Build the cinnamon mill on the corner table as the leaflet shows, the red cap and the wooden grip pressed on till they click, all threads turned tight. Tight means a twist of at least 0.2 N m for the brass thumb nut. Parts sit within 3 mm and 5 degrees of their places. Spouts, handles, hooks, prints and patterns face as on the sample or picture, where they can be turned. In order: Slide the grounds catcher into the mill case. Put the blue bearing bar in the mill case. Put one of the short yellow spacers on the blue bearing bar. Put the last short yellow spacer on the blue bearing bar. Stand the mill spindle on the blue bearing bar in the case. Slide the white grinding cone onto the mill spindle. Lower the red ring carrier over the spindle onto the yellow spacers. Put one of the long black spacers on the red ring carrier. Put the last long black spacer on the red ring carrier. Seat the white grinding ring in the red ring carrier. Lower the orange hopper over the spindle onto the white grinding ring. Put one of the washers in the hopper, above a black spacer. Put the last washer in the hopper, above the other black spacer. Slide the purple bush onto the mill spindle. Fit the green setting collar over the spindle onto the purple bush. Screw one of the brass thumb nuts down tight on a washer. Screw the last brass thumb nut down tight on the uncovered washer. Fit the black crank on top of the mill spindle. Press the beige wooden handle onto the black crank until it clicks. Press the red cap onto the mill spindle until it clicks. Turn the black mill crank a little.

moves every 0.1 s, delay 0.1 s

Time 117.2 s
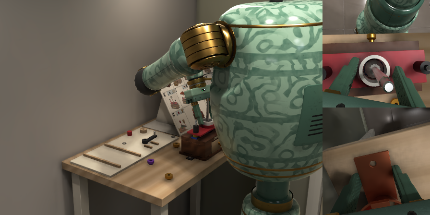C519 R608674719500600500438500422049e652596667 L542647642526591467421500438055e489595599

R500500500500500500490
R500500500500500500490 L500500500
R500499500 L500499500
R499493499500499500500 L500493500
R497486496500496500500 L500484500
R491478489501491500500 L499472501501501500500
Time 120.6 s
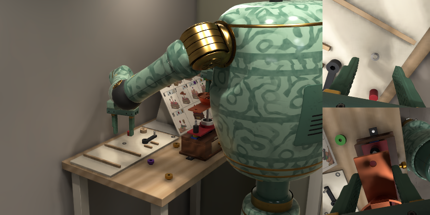C519 R549631655500600500580500440049e617590673 L464662651500600500407500537055e472601579

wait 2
R501501498 L500500500500500500476
R501503498
R501505499
R501507499
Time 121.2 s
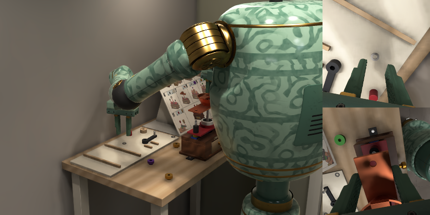C519 R549632655500600500580500440049e618590673 L464662651500600500407500537031e473601579

R501510499
R500513499
R500511499
R500507499 L501499499500501500500
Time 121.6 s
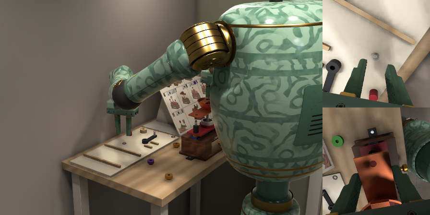C519 R550637654500600500580500440049e618594671 L464662651500600500407500537031e473601579

R500505500 L501501499500503500500
R500506500 L501505499500505500500
R500510500 L501509498500509500500
R500512499 L501512498500512500500
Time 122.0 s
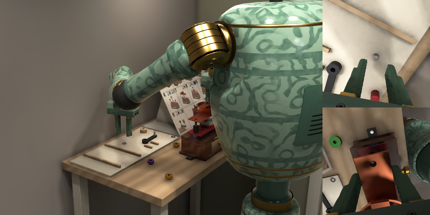C519 R550640654500600500580500440049e619596670 L464663651500600500409500541031e473601579

R500509499 L501513499500513500500
R501504500 L501512499500512501500
R501502499e501506497 L501510499501508501500
R500503499e499505497 L500508500501504500500
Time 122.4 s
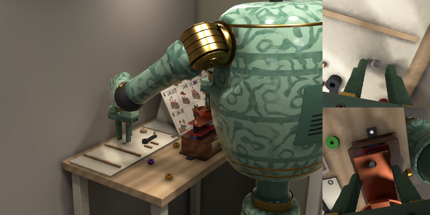C519 R550644654500600500580500440049e620599668 L464669650500600500418500557031e474602580

L500505499
hold
hold
R500499499500500500510 L501500500500500500470
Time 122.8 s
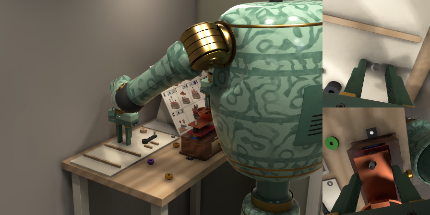C519 R550645654500600501580500440049e619601667 L464671650500600500420500560030e475603579

hold
hold
hold
hold
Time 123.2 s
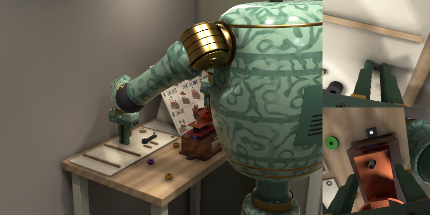C519 R549645654500600501580500440059e619600667 L464671650500600500420500560014e475603580

R501500500
R501499500 L500498499
R500491500 L501493499
R501482501500499500500 L505487498500502500500
R503474508500496500500 L517480494500507500500
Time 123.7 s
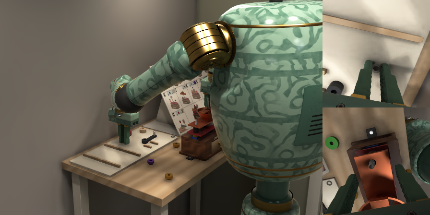C519 R550643654500600500580500440059e619599668 L464670650500600500420500560014e474603579

R505471519500493500500 L529475490500511500500
R508484534500489500500 L536474487499513500500
R511500547500485499500e515505499 L539474486499514500500
R513508551500482499500e513512495 L541476486499514499500
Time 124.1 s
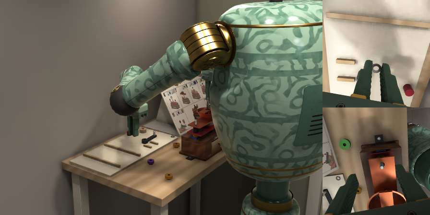C519 R552633663500600500586501449059e622592672 L475660646499600501430499571014e471604573

R513510552500482500500 L542477486499514499500
R512511552501483500500 L541477485499514499500
R512512552501483500500 L542477485499514499500
R512513551501482499500 L542477486499514500500
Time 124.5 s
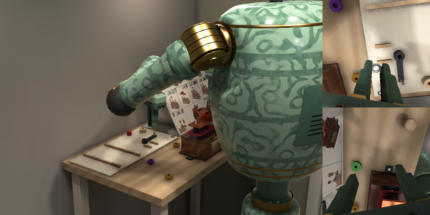C519 R557638686500600499596500473059e626597670 L493649640500600501447499585014e469602571

R512513551501482499500 L542477486499514500500
R512514549501483500500 L542478486499514499500
R511516545501484500500 L542479486499514499500
R508515533501487500500 L541480486499513500500
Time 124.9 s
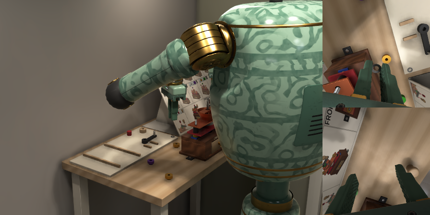C519 R563644708500600499600500500059e623597670 L511639634500600501466499594014e468598576

R504512520501492500500 L539483487499512500500e509491521
R502507509501496500500 L529491490499510499500
L518498493500506499500
L508500497500503500500
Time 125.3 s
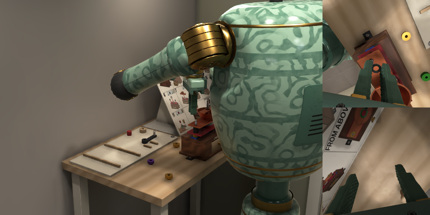C519 R566649719500600499599500514059e618596670 L527633628500600500483500599014e472595584

L503500499
hold
hold
L499505499
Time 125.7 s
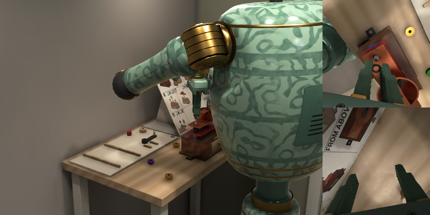C519 R565649719500600499599500514059e619596670 L529633628500600500486500599014e472595585

L499511499
L499512500
L500511500
L500508499
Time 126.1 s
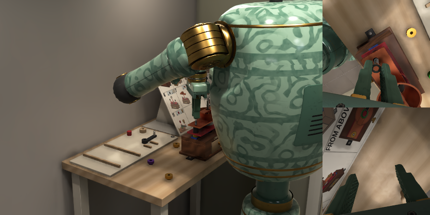C519 R565649719500600500599500514059e619596670 L529637628500600500486500599014e473598583

L500507499
L500508500
L501511500
L501509499
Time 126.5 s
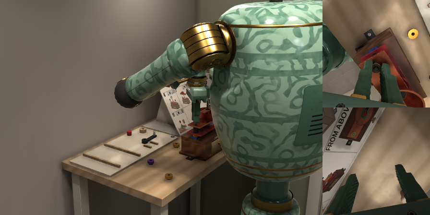C519 R565649719500600500599500514059e619596670 L529641628500600500486500599014e474601582

L500504499
L500501500
hold
hold
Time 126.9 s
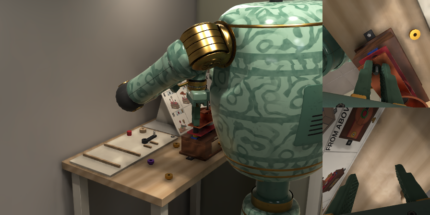C519 R565649719500600500599500514059e619596670 L529643628500600500486500599014e475602581

L500500499500500500510
L500500499500500500506
hold
hold
L500500500e502504499
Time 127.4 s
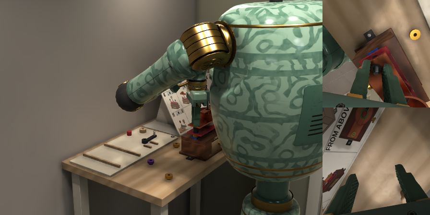C519 R565649719500600500599500514059e619596670 L529643627500600500486500599020e475602580

L500500502
R500499500 L500500504
hold
hold
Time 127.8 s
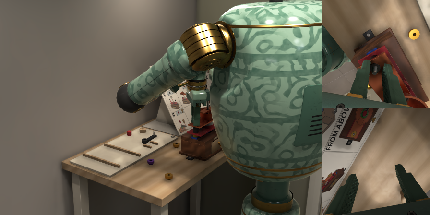C519 R565649719500600500599500514059e619596670 L529643628500600500486500599020e476603581

L500500496
L501500492
hold
hold
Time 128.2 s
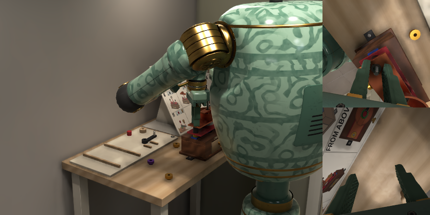C519 R565649719500600499599500514059e619596670 L529643627500600500486500599020e475603580

L500500501
L500498503
L500493503
L500485502500501500500
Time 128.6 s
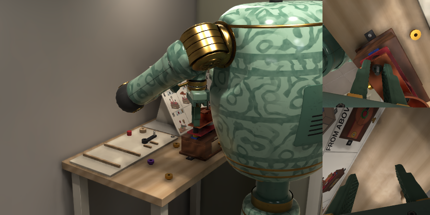C519 R565649719500600500599500514059e618596670 L529643627500600500486500599020e475603580

L498475505500506500500
L494471511500511500500
L489484522500514500500e503494509
L484503532500516500500
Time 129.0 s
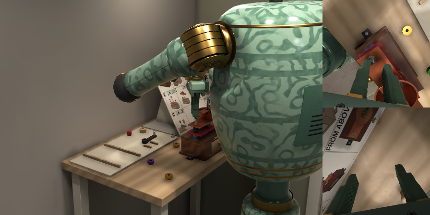C519 R565649719500600500599500514059e618596670 L528634630500600500495500600020e473595585

L483517535500517500500
L484524534501517500500
L485527532501517500500
L485528531501516501500
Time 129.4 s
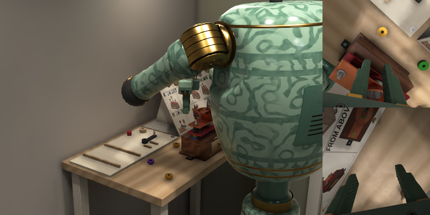C519 R565649719500600500599500514059e619596670 L521639645501600499520500598020e480602587

L485530530501516501500
L485531529501517501500
L486530527502517500500
L487528524502515500500
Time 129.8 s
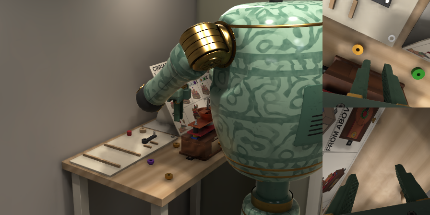C519 R565649719500600500599500514059e619596670 L515652659501600499544501590020e491607591

L491522517501511501500
L496515509501507501500
L498508504
hold
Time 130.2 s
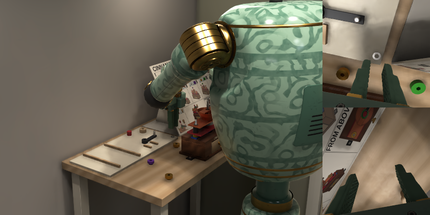C519 R565649719500600500599500514059e619596670 L511662667501600499559500580020e496605596

hold
L500500499
L500501499501501500503
L500504499
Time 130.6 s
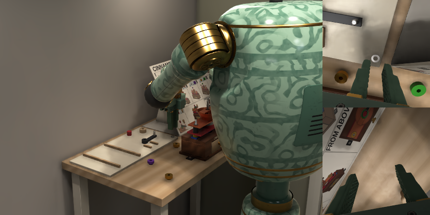C519 R565649719500600500599500514059e618596670 L511662667500600500559500580020e496605595

L500509499500500500500
L501516499
L501519499
L500516499
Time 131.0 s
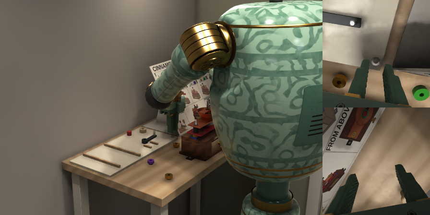C519 R565649719500600500599500514059e618596670 L511667667500600500560500580023e497606595

L500510499
L500504499
hold
hold
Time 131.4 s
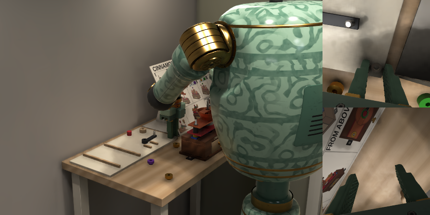C519 R565649719500600500599500514059e618596670 L511671666500600500560500580023e498607595

L500501499500500500477
L500500499
L501500500
L501499500
L501493500500499500500
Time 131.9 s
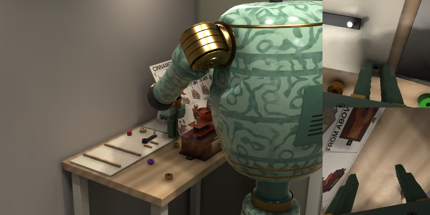C519 R565649719500600499599500514059e618596670 L511671666500600500560500580014e498607595

L502485500500498500500
L508474498500495500500
L516465496500492500500
L523461495500490500500
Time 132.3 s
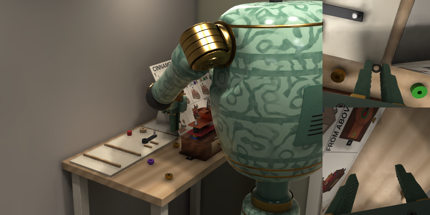C519 R565649719500600499599500514059e619596670 L513663666500600501555499583014e497607595

L528461495499489500500
L531463495499489500500
L532464494499489500500
L534465494499489500500
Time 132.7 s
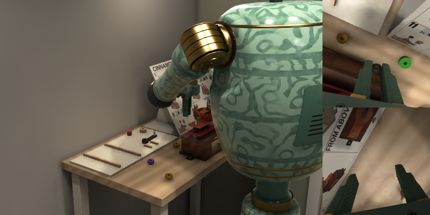C519 R565649719500600499599500514059e618596670 L525646664500600501541499591014e498605596

L535466494500489500500
L537467493500489499500e499474518
L538472493499490499500
L537485493499490500500
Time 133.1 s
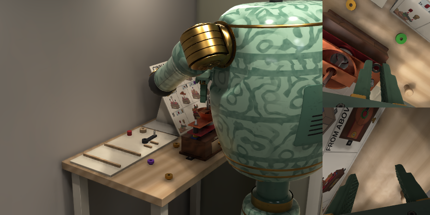C519 R565649719500600500599500514059e618596670 L541631661500600501525499597014e499598603

L535499493499490500500
L522508496500493499500
L508512498500496499500
L501508499
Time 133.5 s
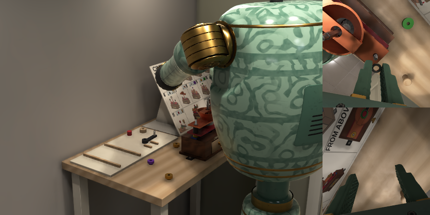C519 R566649719500600499599500514059e618596670 L553632659500600500513500599014e505594607

hold
hold
L500505499
L499511498
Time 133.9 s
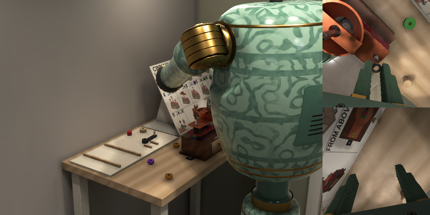C519 R565649719500600500599500514059e618596670 L553633659500600500512500599014e505595606

L499512499
L500511499
L501508500
L500507500
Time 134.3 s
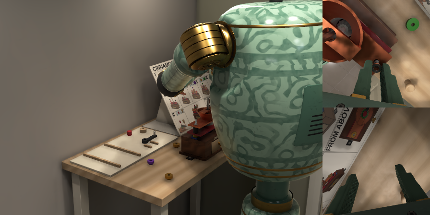C519 R565649719500600499599500514059e618596670 L553639658500600500512500599014e506598604

L500508499e504508496
L500510499
L500508499
L500505499
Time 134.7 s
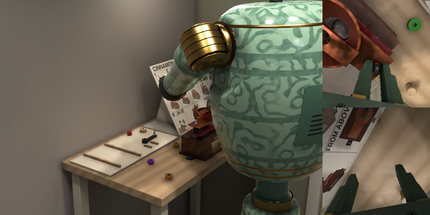C519 R565649719500600499599500514059e618596670 L553643658500600500512500599014e508602603

hold
hold
L500500499500499500510
L500500500500499500506
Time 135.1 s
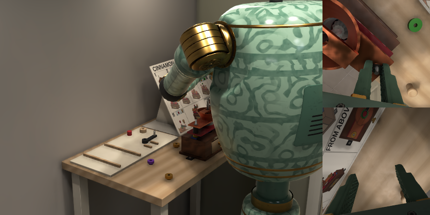C519 R565649719500600500599500514059e618596670 L553643658500600500512500599015e508602603

L500500502
L500500504
hold
hold
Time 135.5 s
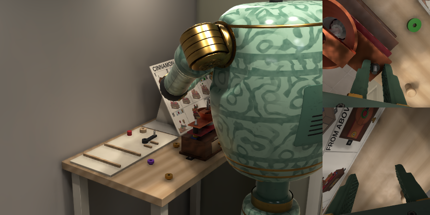C519 R565649719500600500599500514059e618596670 L553643659500600500511500599020e508602603

L500500496
L500500492
L499500493
hold
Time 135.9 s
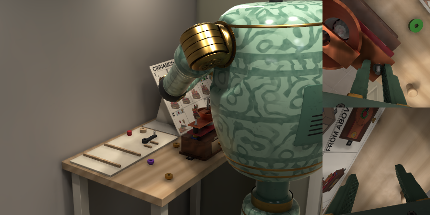C519 R565649719500600499599500514059e618596670 L553643658500600500511500599021e507602602

L501500500
L501498502
L501492503
L499485502
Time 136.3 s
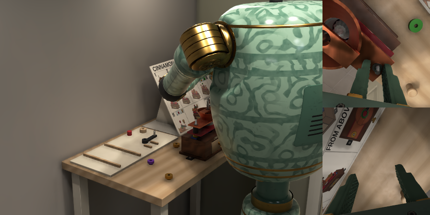C519 R565649719500600500599500514059e618596670 L553643658500600500511500599020e507602603

L490476506500499500500
L478471510500498500500
L466477504500497500500
L458487494500496500500e469496489
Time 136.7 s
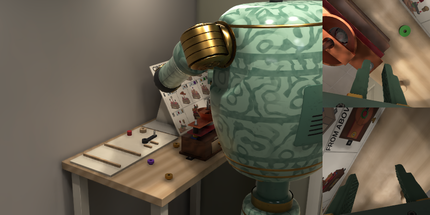C519 R565649719500600500599500514059e618596670 L546632661500600500509500600020e503595606

L456498484500496500500
L457507478500497500500
L460513474500496500500
L462516472499496500500e472515467
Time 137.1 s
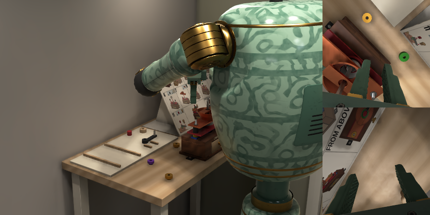C519 R565649719500600500599500514059e618596670 L526633654500600501504499600020e488596598

L463518471499497500500
L464518471499497501500
L464518471500496501500
L464518471500496500500e484513460
